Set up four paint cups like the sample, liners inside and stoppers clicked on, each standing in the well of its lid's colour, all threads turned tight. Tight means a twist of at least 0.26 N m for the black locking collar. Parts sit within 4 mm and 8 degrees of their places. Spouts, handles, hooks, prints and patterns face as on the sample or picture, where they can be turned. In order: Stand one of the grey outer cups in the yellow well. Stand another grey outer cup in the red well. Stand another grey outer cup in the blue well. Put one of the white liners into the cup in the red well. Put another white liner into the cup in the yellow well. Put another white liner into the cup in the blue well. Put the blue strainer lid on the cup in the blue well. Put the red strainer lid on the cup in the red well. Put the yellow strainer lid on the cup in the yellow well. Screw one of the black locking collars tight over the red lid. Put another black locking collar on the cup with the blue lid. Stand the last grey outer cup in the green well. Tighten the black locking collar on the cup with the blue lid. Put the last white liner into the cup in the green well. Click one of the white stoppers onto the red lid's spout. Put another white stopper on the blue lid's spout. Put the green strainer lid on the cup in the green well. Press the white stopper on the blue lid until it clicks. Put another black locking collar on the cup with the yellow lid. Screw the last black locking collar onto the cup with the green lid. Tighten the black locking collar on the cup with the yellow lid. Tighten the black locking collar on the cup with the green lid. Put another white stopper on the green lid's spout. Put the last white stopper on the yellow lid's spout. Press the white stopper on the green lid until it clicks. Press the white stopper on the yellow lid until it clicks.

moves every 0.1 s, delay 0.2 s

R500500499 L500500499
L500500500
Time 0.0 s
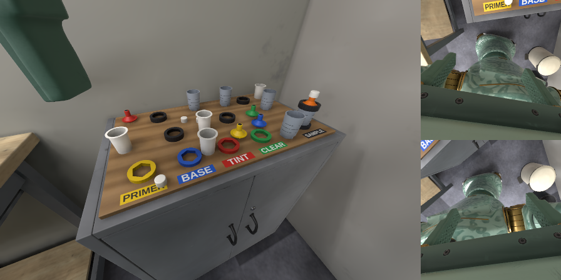C538 R538502263499600499600501505110e600485259 L467508266500600500600500505110e403486258

R500500500 L500500500
Re502498503 Le498498501
Re503497504 Le497496502
R500500499e503496504 L500500499e497495502
Re503496504 L500501500e497495502
Re504495504 Le496494501
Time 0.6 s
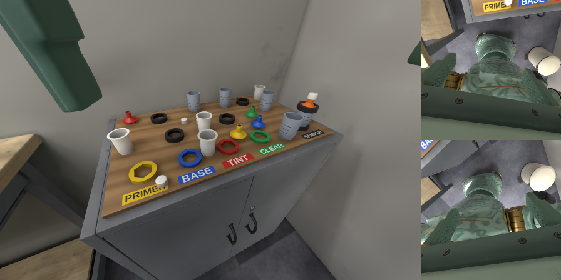C538 R538506265499600499600501505110e600487262 L467512268500600500600500505110e402488261

Re504494503 Le496493501
R500500499e505493503 Le496492501
Re505492502 L500500500e496491500
Re505492501 Le496491500
Re505492500 Le496491500
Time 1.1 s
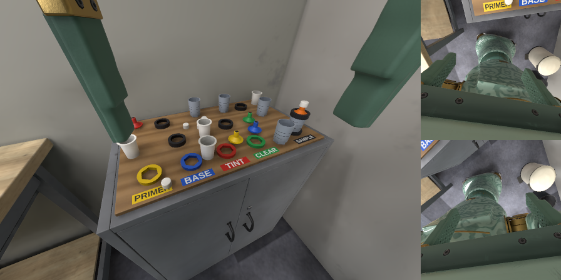C538 R538516271500600499600500505110e602493269 L466522274500600500600500505110e400494266

R500500499e505491500 L500499500e496491499
Re505491499 Le497490499
Re504491499 Le497490498
Re504491499 Le497491498
R500499499e504491498 L500499500e497491499
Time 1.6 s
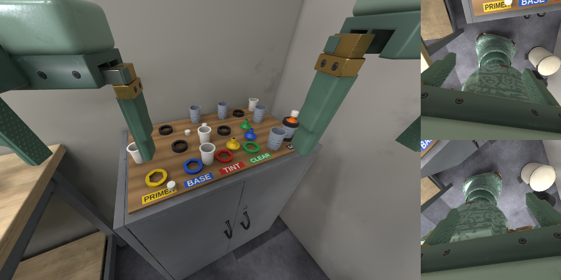C538 R538528277500600499600500505110e604500275 L466534280500600500600500505110e398500272

Re503492498 Le498492499
Re503494499 Le498494499
R500499500e502495499 L499499500e499495499
Re501496499 Le499496499
R500498499
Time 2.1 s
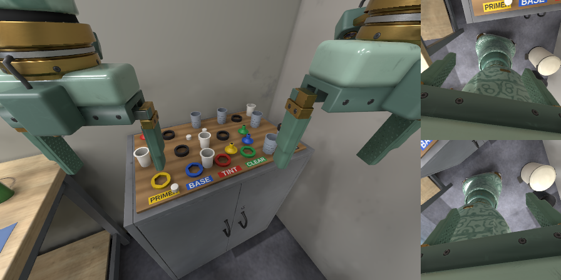C538 R537537281500600499600500505110e606506279 L466543284500600500600500505110e397506276

hold
hold
hold
hold
B501499501
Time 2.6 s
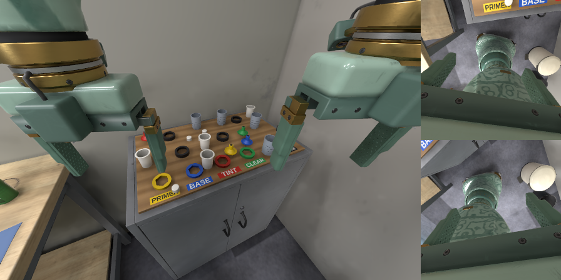C538 R537538282500600499600500505110e606507279 L466544285500600500600500505110e396507276

B503497503
L501499500 B506494507
B510490512
B513486516
B516484520
R501500500 B519481523
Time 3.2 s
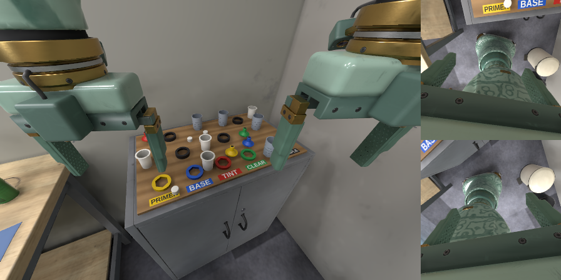C538 R537538282500600499600500505110e606506281 L466544285500600500600500505110e397507277

B522479525
B524477528
B525475530
B526474531
B527474531
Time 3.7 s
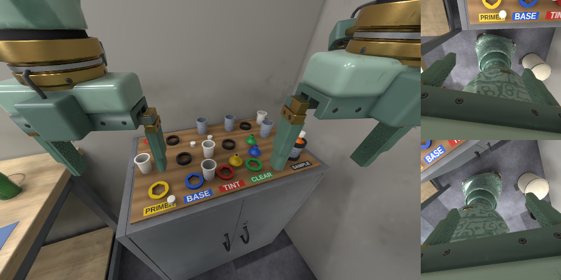C538 R537538282500600499600500505110e606507282 L466544285500600500600500505110e397507277

B527474532
B526474532
B525475530
B524476528
B523477526
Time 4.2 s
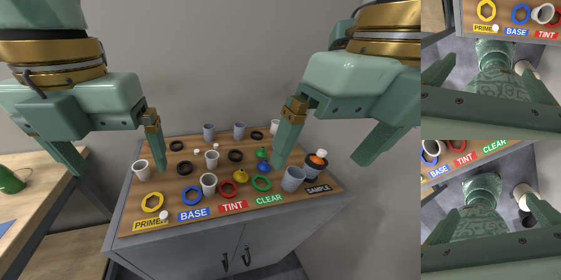C538 R537538282500600499600500505110e606506281 L466544285500600500600500505110e397507277

B521480524
B518483521
B514485518
B511488514
B508492510
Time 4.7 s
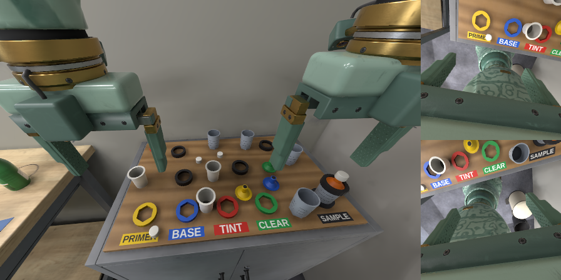C538 R537538282500600499600500505110e606506280 L466544285500600500600500505110e397507276

B505495505
hold
hold
hold
hold
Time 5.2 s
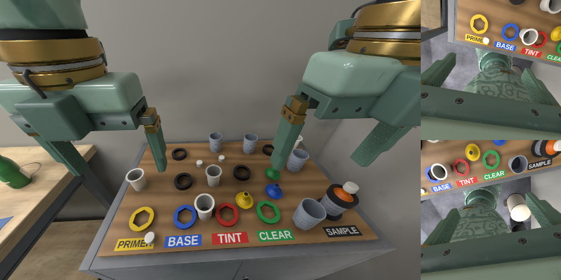C538 R537538282500600499600500505110e606506279 L466544285500600500600500505110e397507276

hold
L501501502501499500500
L503502505501498500460
L507505512502497500460
L511509521503496500470
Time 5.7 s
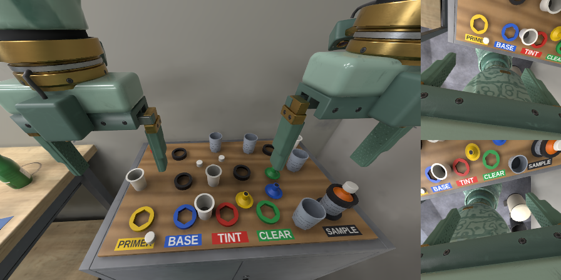C538 R537538282500600499600500505110e606507279 L466545286500600501600500506110e397507277

L515514530503496500500
L519517537504495501500
L521519541504495501500
L522519542504495500500
L521519543505495500500
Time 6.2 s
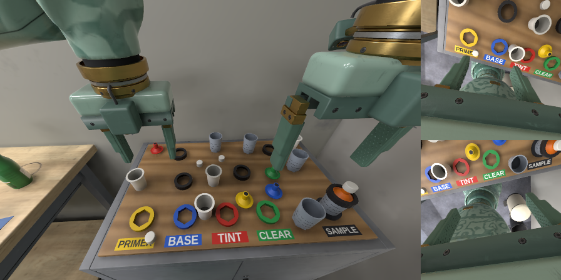C538 R537538282500600499600500505110e606506279 L474552301499600506599501514068e407509284

L521519543505496500500
L522519542504496500500
L522519542504495500500
L522520542504495501500
L521520543504496501500
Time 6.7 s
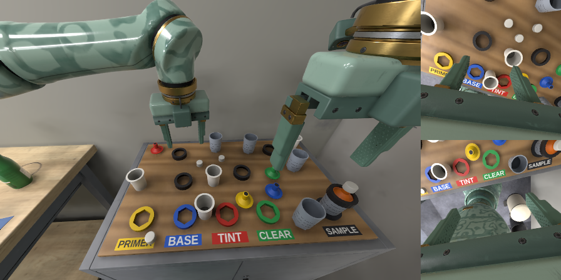C538 R537538282500600499600500505110e606506279 L486563324497599512597500522068e422514292

L522519542505496500500
L522520542505495500500
L521520541505495501500
L520520540505495501500
L517517534504496501500
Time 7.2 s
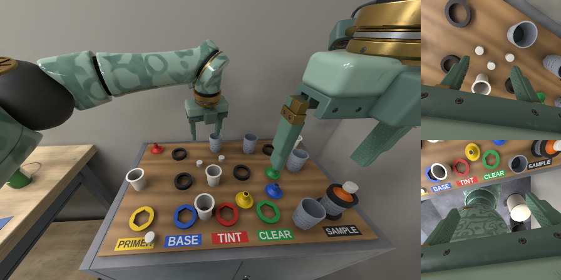C538 R537538282500600499600500505110e606506279 L498574348494598518595500531068e444522297

L513514526504496501500
L509509517504497500500
L504506509503498500500
hold
L501500500
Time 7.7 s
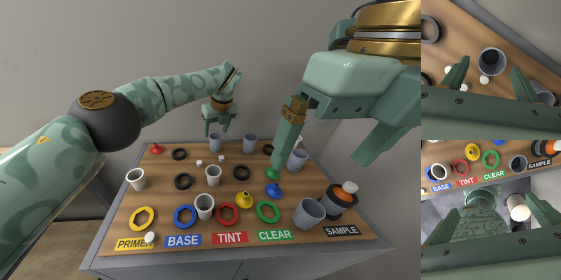C538 R537538282500600499600500505110e606506279 L505582362490597523592500538068e462530295

hold
hold
hold
hold
R500500500500501500500 L499501500
R502502502500503500460 L498503500
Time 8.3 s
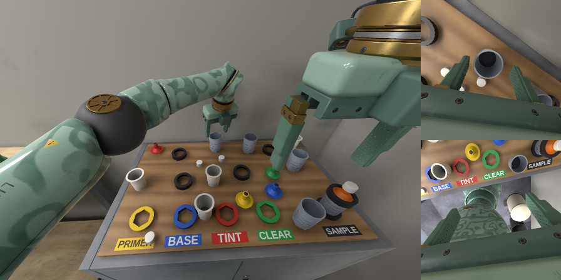C538 R537538282500600499600500505110e606506279 L505582363490597524592500539068e462531295

R506506508500505500460 L498507501
R511511515500507500460 L498510501500500501500
R518518523500508500488 L499512500
R522523529500509500500 L500513500
R524525532501510500500 L500510500
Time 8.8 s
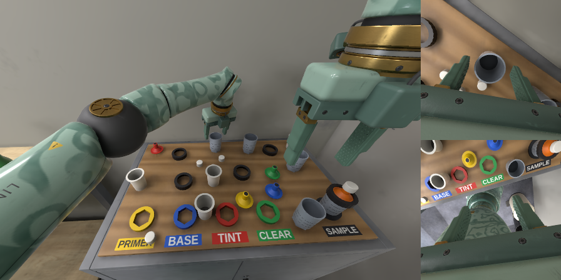C538 R542543289500600499600500494068e610511278 L504587363489596524592501539068e462533296

R525525533501510499500 L500505500500500500476
R525525533501509499500 L499502499
R525526533501509500500
R525526533500509500500
R525526534500509499500 L500500499500499500500
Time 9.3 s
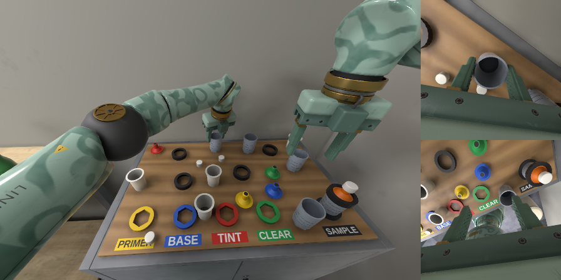C538 R556558307499600499597501476068e618521274 L504590363490596524592500539050e461535296

R525526534501509499500 L500497499500498500492
R524526533501509500500 L498494497500498500500
R524526532501510500500 L494489492500495500500
R523526531501510499500 L489485485500492500500e476489504
R519522526501509499500 L481485474500489500500
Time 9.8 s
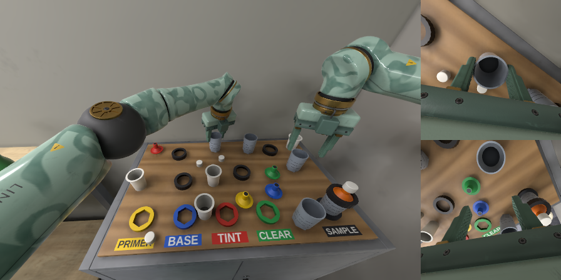C538 R570572325499600498591500459068e620528275 L503587362488596524590500543050e459532297

R514517520501508500500 L474487465500487500500
R508510512501506500500 L470490460499486500500
R503505505501504499500 L470493458499486500500
R501502502 L470496458499487500500
L469498458499488501500
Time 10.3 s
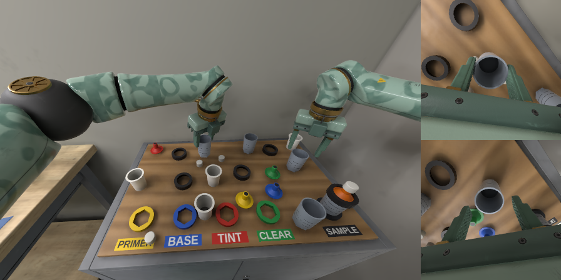C538 R577581335500600499585500447068e619532277 L490582343484596521578499563050e435524298

L469498458499488501500
L470498458499487500500e466500492
L470500458499487500500
L469501458499487500500
L470501458499487500500
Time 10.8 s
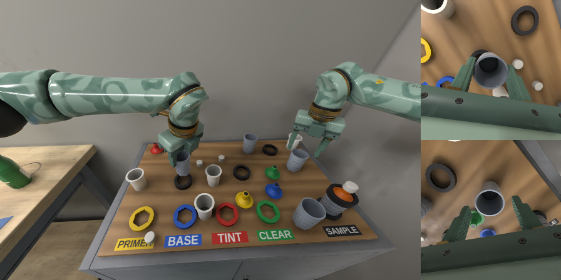C538 R577581335500600499585500447068e619532277 L473581321480596517561499579050e415522293

L470502458499487501500
L470503458499486501500
L472504460499486500500
L477505468499488500500
L484506477499489500500
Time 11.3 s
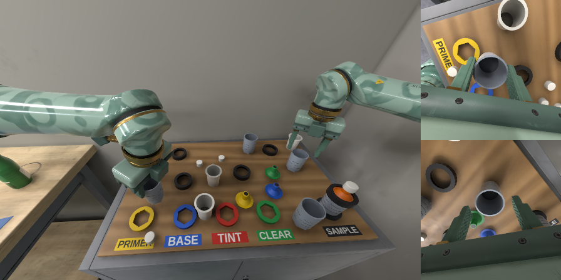C538 R577581335500600499585500447068e619532277 L457582298477597511540499592050e398524286

L491505487499492500500
L496504494499496501500
L499502497500498501500
hold
hold
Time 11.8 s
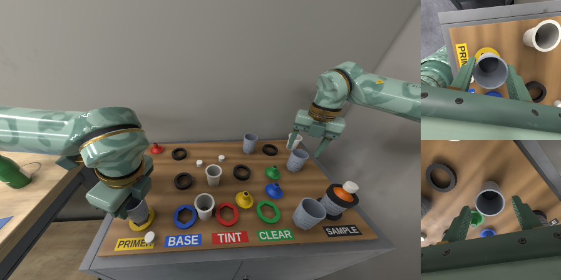C538 R577581335500600499585500447068e619532277 L452585292475596507528500596050e394527284

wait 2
R499501499500500501500 L500502499500500499500
R499503499 L500505498500501498500
R499507500 L499505499
R498510500 L500505499
R499513500 L500506499
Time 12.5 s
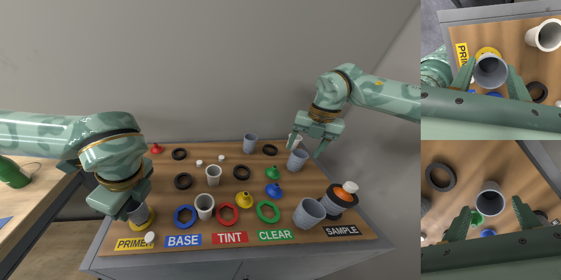C538 R576583335499600499585500447068e619533277 L452587291477597508529499596050e393528283

R500513499 L500505500
R500509499 L500504500
R500505499 L500503499
L500502499
hold
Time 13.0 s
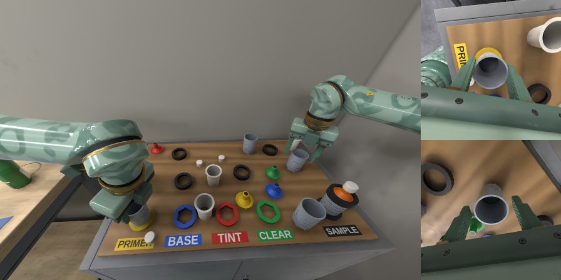C538 R576589335499600499585500447068e620535277 L452589291477597508529499596050e393530284

hold
R500500500500500501476 L500500500500500500518
hold
hold
hold
R500497499500501500500 L499498499
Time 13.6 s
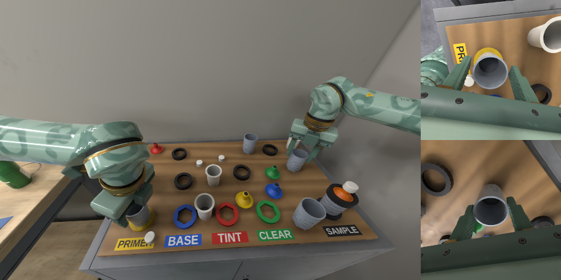C538 R576589335498600499585501447050e620536277 L452590291476597508529499596068e393530284

R500494499 L498495500500501499500
R497487498500503499490 L493491502499503498500e488499491
R492479495500505499500 L484487504499504497500e480500483
R483475489500508500500 L473485508499506496500e471496472
R471474481500512500500 L464482511498507495500
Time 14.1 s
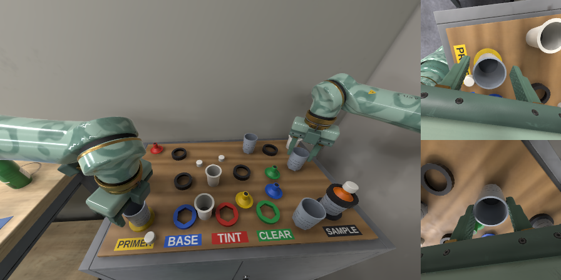C538 R575585334499600499583500444050e619533277 L450587292479597507532500595068e388530280

R462477475500514500500 L458481512498507495500
R458484472500514500500 L455482513498507496500
R456489471499514501500 L455482513498507496500
R455493470499514501500 L455482514497508496500
R455496470500514501500 L455482514497508496500
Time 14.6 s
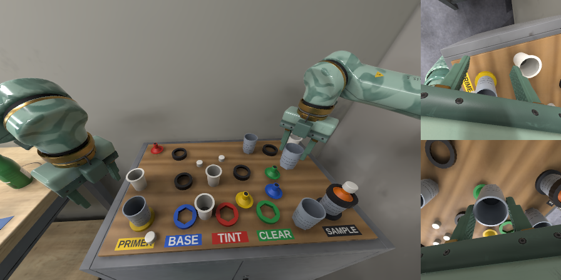C538 R557574323500600500567500426050e614529282 L429578299489599506544499590068e371528258

R454499470500514500500 L455483513497507496500
R454501470499513501500 L459485512498507496500
R454503470499513501500 L466487510498507496500
R455506470499514501500 L476490507498506498500
R456511470500515501500 L487495504498504499500
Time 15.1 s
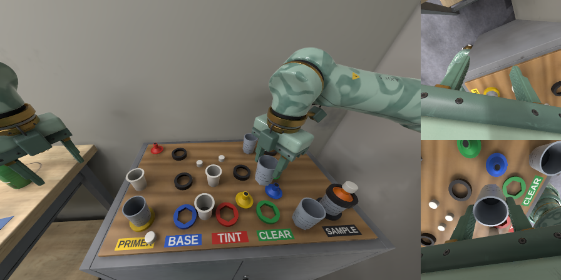C538 R532573307500600500546500411050e600530294 L405569306499600502556499583068e366529247

R461516475500514501500 L495498502
R471520481500512501500 L499499500500501500500
R482519488499509501500
R492514494499505501500
R498508498500502500500
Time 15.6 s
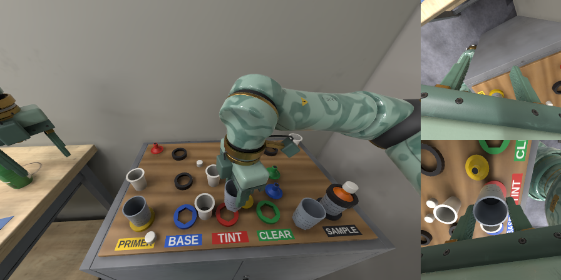C538 R512581294500600500522500402050e583537302 L400567308501600500561500579068e366529246

R500503499
hold
hold
R500503500501501500500
R500507500e500508501 L500499500
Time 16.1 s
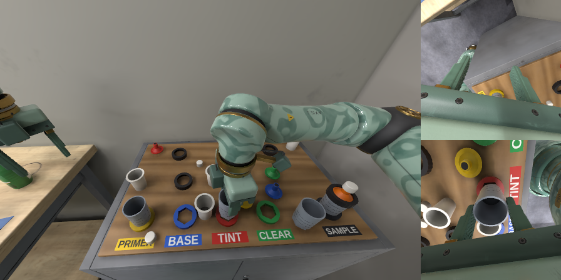C538 R511584293500600499519499402050e582539303 L400567308501600500561500579068e366529246

R500507500501501501500
R500505500
R500505500
R500506499
R500505499
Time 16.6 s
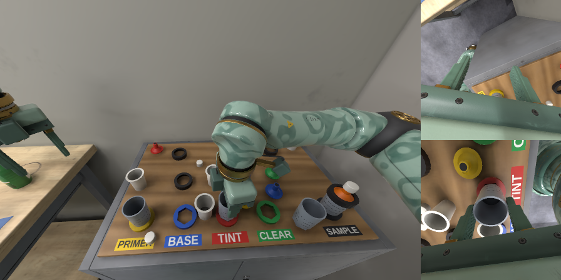C538 R511587293499600501517501401050e582542302 L399567308501600500561500579068e366528246

R500503500500500500518
R500501500
hold
hold
hold
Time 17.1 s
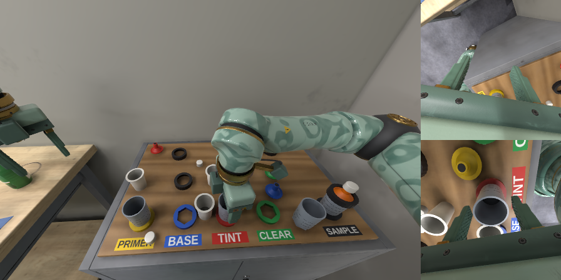C538 R511589293499600501517501401068e582543303 L399567308501600500561500579068e366528246

R500496499
R501492500500499500500
R502484502500498500500
R503477507500497499500
R507474517500495499500
R512474527500493500500
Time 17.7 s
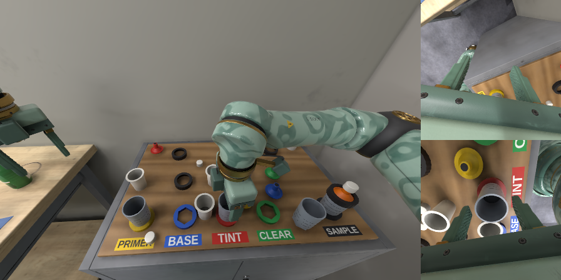C538 R512584294499600501519501402068e583538302 L399567308501600500561500579068e366528246

R517480536500492500500
R519488542500492500500
R520495545500492500500
R521499546500492499500
R521502546501492499500
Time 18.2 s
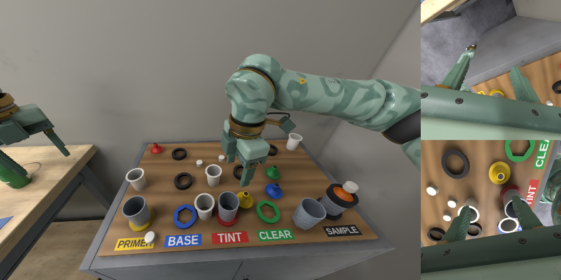C538 R519573312499600500532500405068e591529298 L399567308501600500561500579068e366528246

R520505546501492500500
R520507546501492500500e497503502
R520508546501492499500e493505504
R520509545501492499500
R519509543500491499500
